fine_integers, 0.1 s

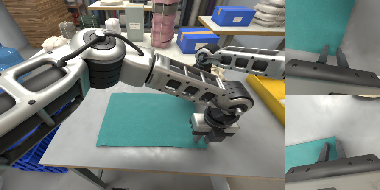R 520 -193 756, 0 2 -100, 0 -100 -2, 21. L 315 -189 757, 0 -2 -100, 0 -100 2, 25. Base. Head 3 46. Camera 120 4 1166, 70 4 -72, 5 -100 0
51995,-19253,75576,-31218,62,-17,2094,31484,-18883,75739,31193,-70,-27,2523,0,0,0,513,8000

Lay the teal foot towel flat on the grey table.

51979,-18954,75176,-31218,62,-17,1094,31471,-18584,75540,31194,-70,-56,1523,2,1,1,488,7995
